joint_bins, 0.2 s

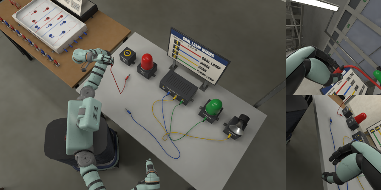R joints 105 94 -70 95 -71 96 87, 520 -297 142, 4 1 -100, 0 100 1, 28, tips 13 19 104, 18 60 105, 4 60 106. L joints 93 82 31 127 129 -131 91, 355 289 451, 80 -23 -55, -54 12 -83, 9, tips 13 -29 104, 18 -51 105, 3 -50 105. Torso joints 98. Base. Camera 503 -423 1526, 2 41 -91, 99 -10 -3

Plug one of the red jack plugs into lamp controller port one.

129 128 128 128 128 129 128 90 128 128 128 128 128 128 128 128 128 116 112 123 129 131 126 120 0 128 128 128 128 128 128 128 128 128 127 128 128 128
